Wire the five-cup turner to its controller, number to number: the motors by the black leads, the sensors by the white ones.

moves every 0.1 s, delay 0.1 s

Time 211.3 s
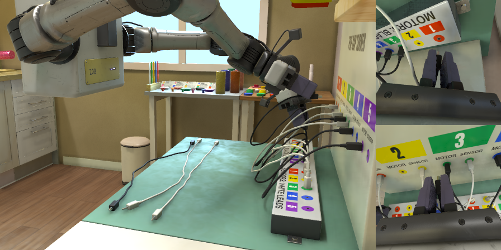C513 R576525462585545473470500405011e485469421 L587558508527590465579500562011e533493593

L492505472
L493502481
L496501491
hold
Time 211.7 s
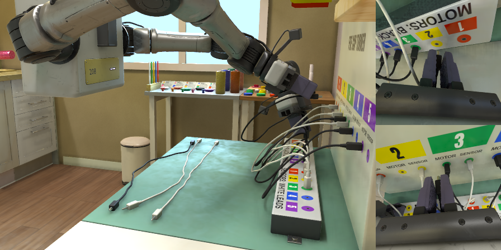C513 R576525462585545473470500405011e485469421 L584560498528589465578500562011e534496584

L500500500
hold
hold
L500504499
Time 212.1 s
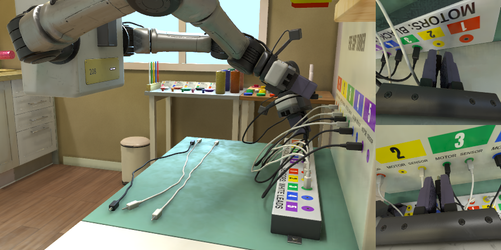C513 R576525462585545473470500405011e485469421 L584560498528589465578500562011e534496584

L500508499499501499500
L500510499
L500508501500500500500e500500498
L500506500e500500497
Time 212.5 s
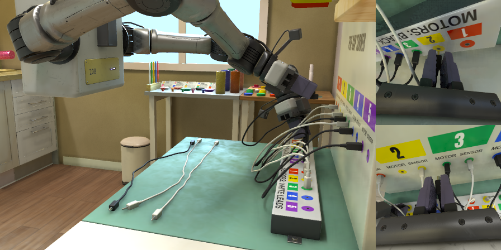C513 R576525462585545473470500405011e485469421 L583563498528589464579500562011e534498583

L500506500
L498510502502500501500
L497513503
L497515504503500502500
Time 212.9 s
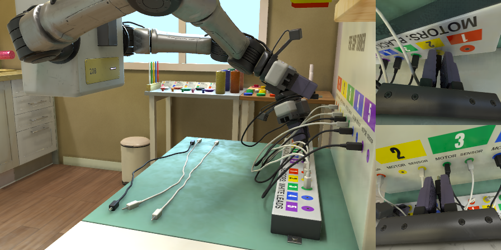C513 R576525462585545473470500405011e485469421 L583566498528589465579500562011e534499583

L496513504
L498507502502500501500
L499502501500500500500
L500501500
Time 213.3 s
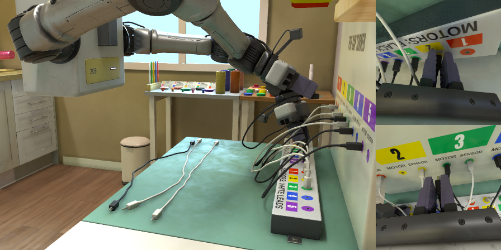C513 R576525462585545473470500405011e485469421 L583566498528589464579500562011e534500583

hold
hold
hold
hold
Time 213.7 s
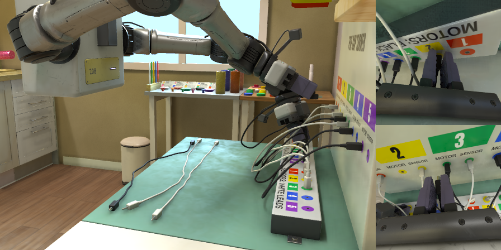C513 R576525462585545473470500405011e485469421 L583566498528589464579500562011e534500583

hold
L500500500500500500510
L500501500500500500509
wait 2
L500499500
L499494501
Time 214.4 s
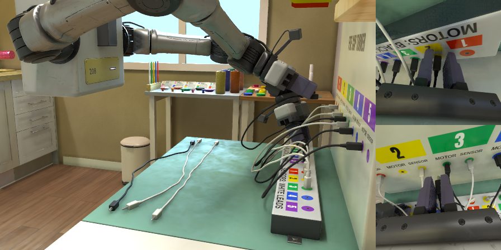C513 R576525462585545473470500405011e485469421 L583566498528589464579500562020e534500583

L498486503
L496473506e501480510
R501500502 L494460509500499500510
R503500509 L492453515
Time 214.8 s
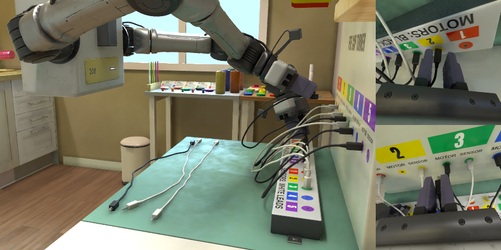C513 R576525462585545473470500405011e485469421 L582558499528589464579500562020e534493587

R506500519 L490454523
R510500531 L489463533
R513501541 L490474543e491482543
R517505542 L492487545e489488543
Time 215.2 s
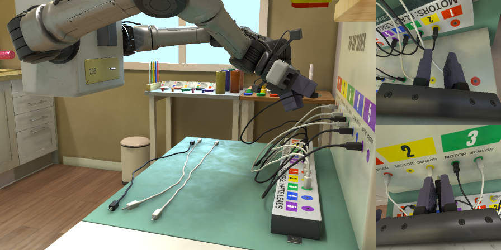C513 R579525471585545473470500405011e491470431 L578541510529589464578500562030e531483603

R520511537 L493495541
R523519522 L495500529
R523523507 L497500515
R520523497
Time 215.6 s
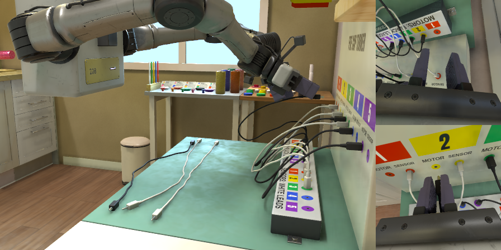C513 R588531484585546473470500405011e497478443 L575539525529589464578500562030e527482615

R514517495
R507510497
R503504498
R501501499
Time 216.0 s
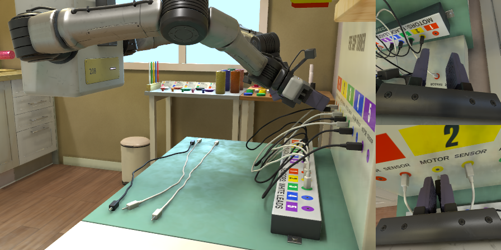C513 R593537483585545473470500405011e499483445 L575539526528589464578500562030e527482615

hold
hold
R503500499e500498502
R507500498e501500504
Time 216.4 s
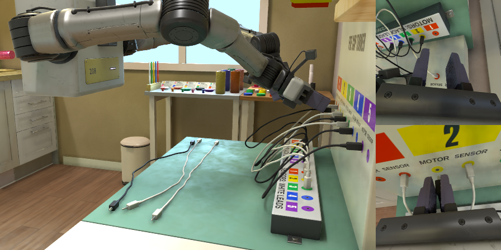C513 R593537483585545473470500405011e499483445 L575539526528589464578500562030e527482615

R509500498500499501500e502501505
R507501498
R506500498500500500500
R506499497
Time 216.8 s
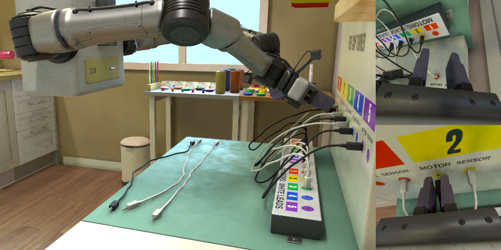C513 R596537482585546474471500404011e499483446 L575539526528589464578500562030e527482614

R508498497500500498500
R511497495499500497500
R512495493
R512495493499500497500
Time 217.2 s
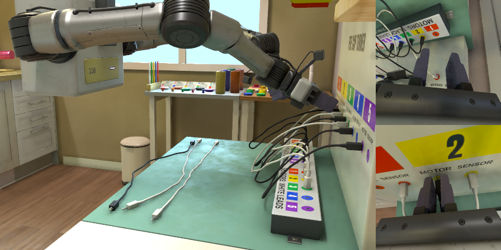C513 R598537482585545474471500404011e500484447 L575539526528589465578500562030e527482614

R506496496499501499500
R502498498500501500500
R501499499
hold
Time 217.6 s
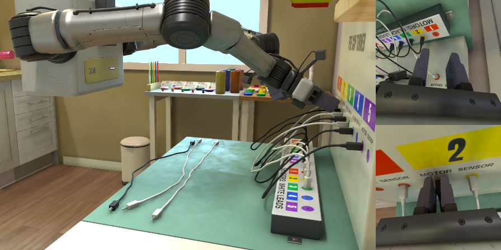C513 R598537481585546474471500404011e500484447 L575539526528589464578500562030e527482614

hold
hold
R500499499500500500510
R500499499500500500509
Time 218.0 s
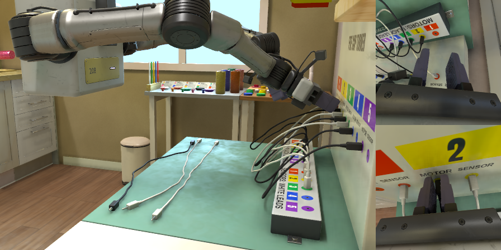C513 R598537481585546474471500404011e499484447 L575539526528589464578500562030e527482614

hold
hold
R499499501 L499500501501501500500
R495495502 L491503504505502501500
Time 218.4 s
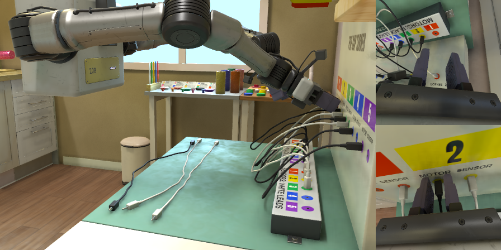C513 R598537481585546474471500404020e499484447 L575539526528589465579500562030e527482614

R489489503 L480506506509504502500
R479480504500501500500 L466508507513506503500
R469474502500503500510 L456508508516507504500e499487496
R459476492500508500500e488470482 L453506508517507504500e500485493
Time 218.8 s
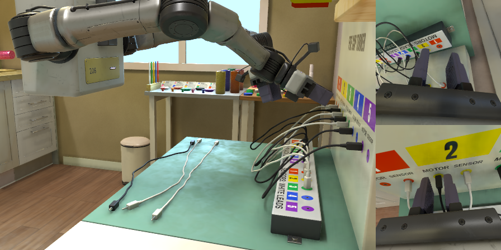C513 R590529482585545473469500405020e497477442 L562541529522595479583493555030e527479614

R453483480500514500500 L454505508517507504500e501487490
R450491472500517500500 L456504508516506504500e501487489
R449497469500517500500 L457503508515506505500e501487489
R448500468499517501500 L458501509515506505500
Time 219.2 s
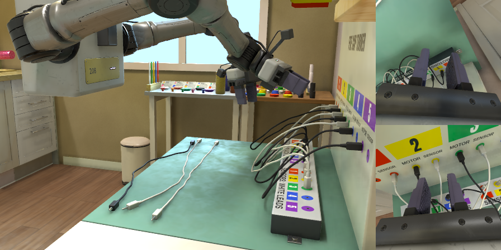C513 R570524473577545456450501413030e491468433 L544543532516599499588486545030e527473610

R448501468499517501500 L459499509516507504500
R448501470500517500500 L460498508515507504500
R447501471500517500500 L461497508515506504500
R446500472500517500500 L462496508515506504500e501486476
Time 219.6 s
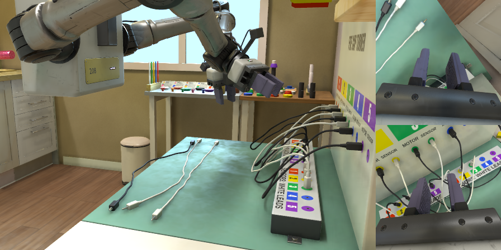C513 R548524460565545439431500427030e486465424 L527543536511597519593483533030e528469603

R446500473500517501500e487495482 L463496508515506504500e501487475
R445501474500517501500e487494484 L465498507515506504500
R445501476500517501500e487485491 L469502506514506503500
R444501477500517500500e487477498 L476508503514506503500
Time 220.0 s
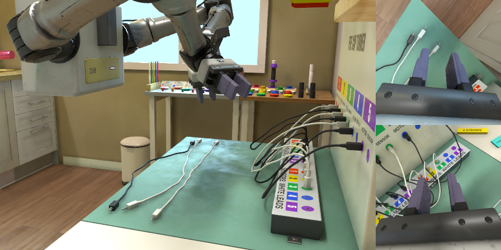C513 R526525449549546426416500445030e480462417 L513542538509592538596482520030e529465592

R444501478500517500500e488474501 L483514501515506504500
R444503476499518501500e489481499 L488517498516506504500
R447507474500519501500e489484498 L491519496516506504500
R453517471500520500500e493498493 L493519495517507504500
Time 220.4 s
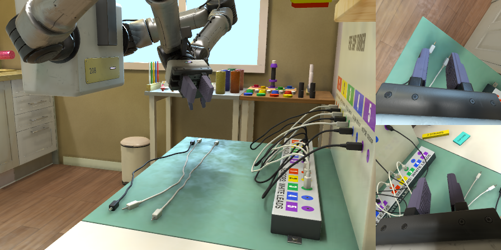C513 R503526439529545416406500467030e475453417 L507549538509582557598484508030e531470577

R459526470500521500500e496514485 L494518494517508504500
R462533470500521501500 L495517493517508505500
R463535472500521501500 L496516491518507504500
R463536474500520500500 L496515490518507504500
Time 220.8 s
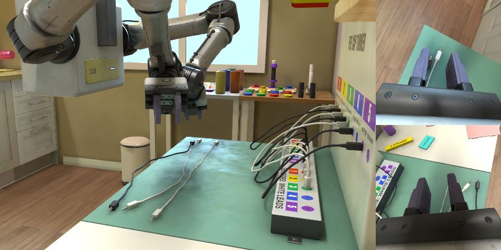C513 R487538427504546411400500496030e473462409 L505556535511565575599490494030e530478560

R463536476500520500500 L497514489517508504500
R463535479500520500500 L499515491515507504500e488514462
R465535481500520500500 L500515495513506503500e486508464
R469535486500518500500 L501514498508503502500e491506478
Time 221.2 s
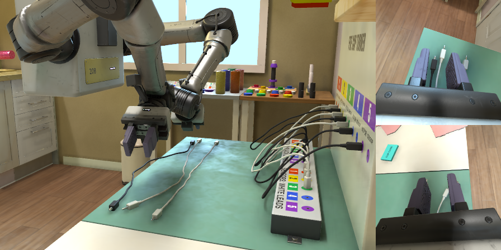C513 R471553418478545414403500525030e469475400 L504562532516547587598499482030e525485544

R474533492500516500500 L500511499e496508490
R484526497501510500500e494526491 L501506501e499505497
R494518499e495521493 Le500502500
R499509500500501500500e497513496
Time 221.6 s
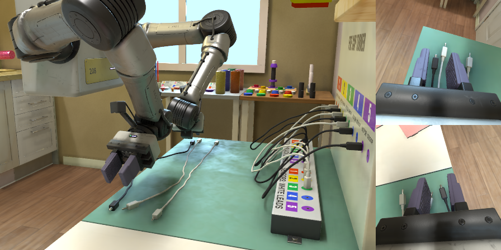C513 R464564415465545418408500540030e467484397 L504565532516545588598500482030e524487542

Re499504498
L500500500
hold
R500500500500499500492 L499501499500501500489
